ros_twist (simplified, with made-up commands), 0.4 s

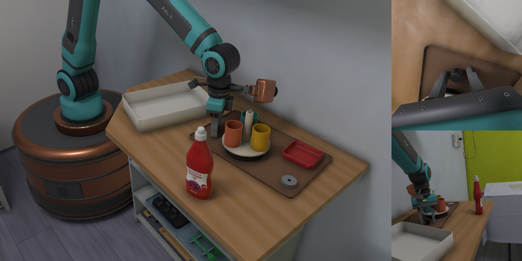R 754 156 703, 0 0 -100, -57 82 0, 44. Camera 1363 -460 1287, -62 54 -57, 65 76 2

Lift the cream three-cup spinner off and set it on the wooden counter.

twist: {linear: {x: 0.000, y: 0.000, z: 0.003}, angular: {x: 0.00, y: 0.00, z: 0.00}}
gripper: {position: 0.046}
